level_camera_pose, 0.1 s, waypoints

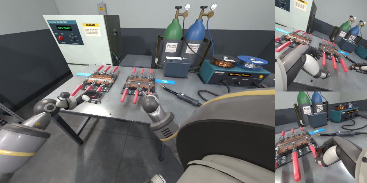R 67 416 437, -38 70 61, 85 0 53, 17, tips 13 24 104, 18 52 105, 3 54 105, -10 47 102, -23 49 92. L -206 346 357, 86 47 20, 23 0 -97, 50, tips 13 -8 105, 18 -71 105, 3 -71 105, -10 -71 102, -23 -73 92. Head -36 40. Camera 542, 0 64 77, 100 0 0
R517604359462570561585500553017t500500500i500500500m500500500r500500500l500500500 L448586339586547520523500403050t500500500i500500500m500500500r500500500l500500500 E500500

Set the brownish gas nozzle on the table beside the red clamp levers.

R508606354460570559582500557002t501511496i500492498m500495498r500501500 Lt500501500 E499500
